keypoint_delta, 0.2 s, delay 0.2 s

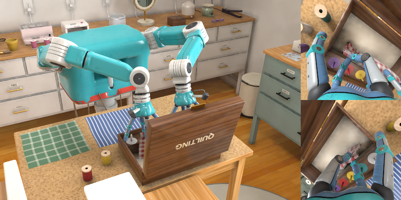R -19 680 926, 9 96 -27, -35 29 89, 0, tips 0 -6 125, 76 0 122, 0 6 128, -75 0 122. L 146 682 1013, 16 96 -24, 20 -27 -94, 0, tips 0 5 121, 75 0 122, 0 -8 120, -75 0 122. Base. Camera 794, 0 50 87, 100 0 0

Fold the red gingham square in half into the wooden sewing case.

R511540482509489478507493476t500518489i501500500m500472483r500500500 L507540479514490482516493481t500493496i500500500m500510494r500500500 B500500500
